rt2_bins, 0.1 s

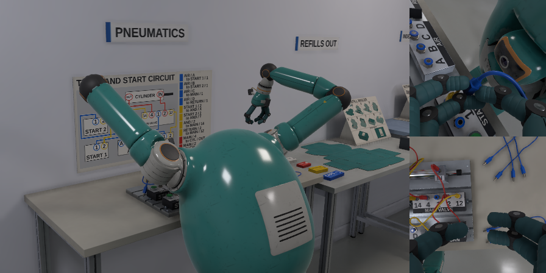R 346 -418 1102, 29 0 -96, 0 -100 0, 22, tips 0 -20 130, 12 19 131, -12 18 130. L 269 4 972, -67 -50 -54, -73 57 38, 0, tips 0 5 129, 12 -17 131, -12 2 129. Base. Camera -955 918 1489, 75 -62 -24, -63 -78 2

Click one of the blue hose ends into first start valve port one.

0 128 128 128 128 128 128 211 128 128 128 128 128 128 128 128 128 130 133 126 128 130 128 255 128 128 128 128 128 128 128 128 128 128 128 128
